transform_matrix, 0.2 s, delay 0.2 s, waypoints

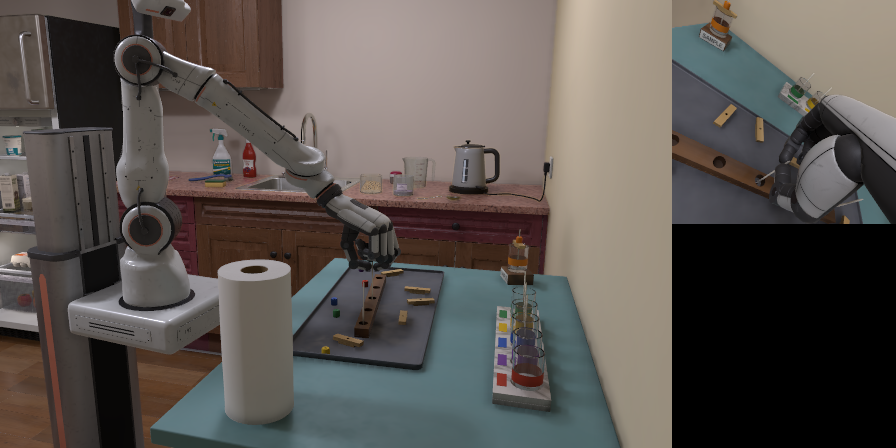R 521 204 89, 9 1 -100, 99 11 9, 0, tips 25 54 155, 26 77 157, 9 62 105, -14 57 94, -30 55 84. Base. Camera 938 -971 486, -39 89 -22, 92 40 0
matrix: -0.111 0.989 0.093 0.521 0.994 0.111 0.006 0.204 -0.005 0.093 -0.996 0.089; gripper: 0.000; thumb: 0.025 0.054 0.155; index: 0.026 0.077 0.157; middle: 0.009 0.062 0.105; ring: -0.014 0.057 0.094; little: -0.030 0.055 0.084
base: 0.000 0.000 0.000

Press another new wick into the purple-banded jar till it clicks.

matrix: -0.104 0.990 0.091 0.522 0.995 0.104 0.007 0.204 -0.002 0.091 -0.996 0.090; thumb: 0.025 0.060 0.151; index: 0.028 0.069 0.153; middle: 0.009 0.062 0.101; ring: -0.014 0.057 0.091; little: -0.030 0.056 0.081
base: 0.000 -0.001 0.000
